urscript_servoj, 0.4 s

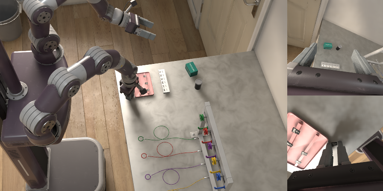R joints -42 62 23 67 0 29 -103, 403 122 12, 0 0 -100, -57 -82 0, 17. L joints 29 4 53 102 -48 -48 -142, 517 301 279, 89 -14 -44, 0 -95 31, 94. Torso joints 777. Camera 382 -916 1695, 4 52 -85, 100 -7 1
servoj([-0.7363, 1.0759, 0.3960, 1.1704, -0.0012, 0.4978, -1.8010]) # right
rq_move(210) # right
servoj([0.5039, 0.0674, 0.9191, 1.7745, -0.8413, -0.8314, -2.4755]) # left
rq_move(0) # left
set_torso([0.777])

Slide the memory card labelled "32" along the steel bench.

servoj([-0.7319, 1.0618, 0.4109, 1.1902, 0.0086, 0.4721, -1.6633]) # right
servoj([0.5040, 0.0653, 0.9188, 1.7765, -0.8414, -0.8313, -2.4754]) # left
